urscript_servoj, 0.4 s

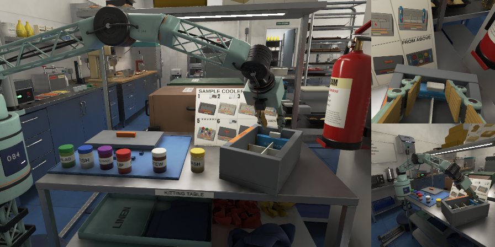R joints 3 72 38 43 57 96, 1227 136 1012, 33 56 -76, 87 -49 1, 54. Torso joints 200. Base. Camera 989 -861 1302, -12 95 -28, 99 12 -2
servoj([0.0482, 1.2523, 0.6667, 0.7481, 0.9993, 1.6815])
rq_move(176)
set_torso([0.200])
set_base([0.000, 0.000, 0.0000])

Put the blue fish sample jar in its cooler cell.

servoj([0.0418, 1.0726, 1.0088, 0.6987, 0.8763, 1.6501])
